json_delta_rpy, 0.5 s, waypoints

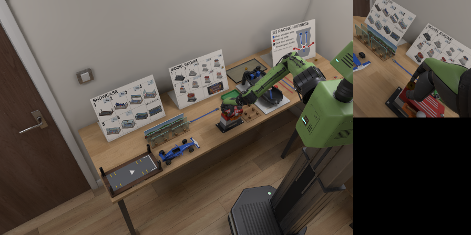R 289 -455 145, 11 7 -99, 60 -80 1, 15, tips 14 26 124, 15 68 125, 7 43 67, -10 40 60. Base. Camera 747 606 1447, -9 -63 -77, -99 14 0

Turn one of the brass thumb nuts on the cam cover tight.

{"arm": {"position": {"x": 0.8, "y": 1.3, "z": -0.3}, "rotation": {"roll": -4.9, "pitch": 6.9, "yaw": 28.8}, "grip": 0.00, "thumb": {"thumb_x": 0.7, "thumb_y": 6.1, "thumb_z": -0.9}, "index": {"index_x": 0.1, "index_y": -6.5, "index_z": -1.1}, "middle": {"middle_x": -0.7, "middle_y": -0.3, "middle_z": 6.8}, "ring": {"ring_x": 0.0, "ring_y": -0.2, "ring_z": 6.0}}}
